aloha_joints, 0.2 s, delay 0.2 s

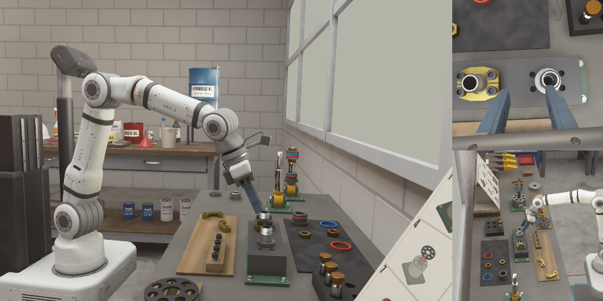R joints 14 11 97 12 48 -28, 618 -101 151, 43 6 -90, 14 -99 0, 42. Torso joints 277. Base. Camera 679 -957 397, -16 98 -13, 99 17 2
[0.241, 0.192, 1.699, 0.214, 0.845, -0.491, 0.38, 0.277, 0.000, 0.000, 0.000]

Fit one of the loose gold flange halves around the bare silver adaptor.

[0.164, 0.085, 1.775, 0.389, 1.014, -1.026, 0.74, 0.277, 0.000, 0.000, 0.000]
